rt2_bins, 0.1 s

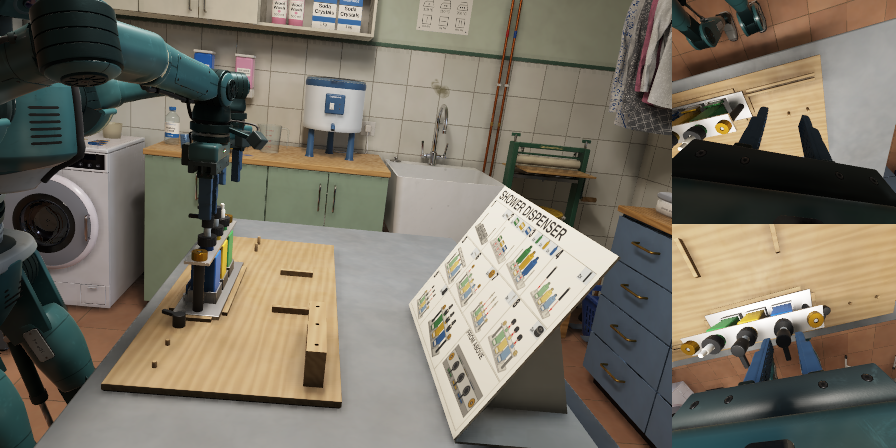R 409 -72 186, 0 0 -100, -2 -100 0, 32. L 391 244 184, 0 0 -100, 46 89 0, 44. Base. Camera 590 -981 426, 5 96 -26, 99 -2 10

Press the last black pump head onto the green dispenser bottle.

0 129 123 141 129 132 122 181 128 128 128 128 128 128 153 128 128 128
